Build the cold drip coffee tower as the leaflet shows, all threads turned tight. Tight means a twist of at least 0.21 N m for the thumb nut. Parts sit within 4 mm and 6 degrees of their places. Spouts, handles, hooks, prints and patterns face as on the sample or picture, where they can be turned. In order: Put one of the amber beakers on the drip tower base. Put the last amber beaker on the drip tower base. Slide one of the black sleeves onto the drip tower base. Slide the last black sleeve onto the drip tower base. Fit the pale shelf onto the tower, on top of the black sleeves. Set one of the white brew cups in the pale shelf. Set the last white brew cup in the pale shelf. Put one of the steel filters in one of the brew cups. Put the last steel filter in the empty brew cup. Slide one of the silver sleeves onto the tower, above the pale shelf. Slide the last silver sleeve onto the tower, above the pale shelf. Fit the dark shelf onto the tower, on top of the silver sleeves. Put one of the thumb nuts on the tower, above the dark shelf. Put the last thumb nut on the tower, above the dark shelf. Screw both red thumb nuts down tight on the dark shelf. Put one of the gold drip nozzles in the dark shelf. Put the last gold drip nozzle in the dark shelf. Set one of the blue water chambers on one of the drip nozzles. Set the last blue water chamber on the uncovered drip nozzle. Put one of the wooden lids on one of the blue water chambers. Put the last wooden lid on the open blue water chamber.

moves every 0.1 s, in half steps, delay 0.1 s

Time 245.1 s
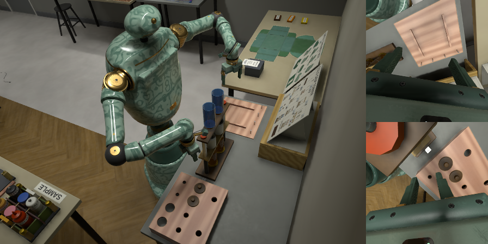C545 R480750434507600505554500416038e409691407 L541731562501600500589499546100e524668632

R516592443493500508500
R514592448495500507500
R513588455496500504500
R511568472
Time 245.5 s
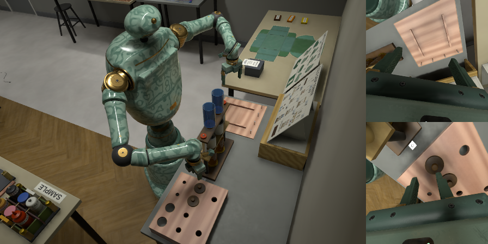C545 R483768423501600501554501416038e413697410 L541731562501600500589499546100e524668632

R505544488497500499500
R503522496
hold
hold
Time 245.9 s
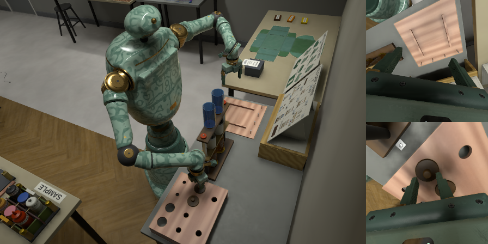C545 R484780419500600500554500416038e415701413 L541731562501600500589499546100e524668632

hold
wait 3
R501498502
hold
hold
